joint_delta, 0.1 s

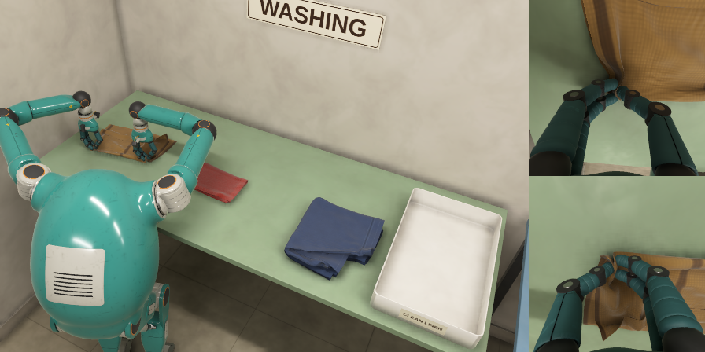R joints 121 42 -74 91 95 -92 -9, 516 -6 21, 0 0 -100, 9 100 0, 0, tips 0 -12 144, 12 5 147, -12 3 146. L joints 124 73 -88 95 -78 83 -57, 563 238 21, 0 -1 -100, -24 -97 1, 0, tips 0 8 146, 12 -6 146, -12 -5 147. Torso joints 316. Base. Camera -1011 -591 1297, 75 4 -66, 8 -100 3

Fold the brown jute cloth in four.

R509501506493508490503500t500517492i500485493m500486493 L509499505491506514499500t500479489i500515493m500515493 B500500500
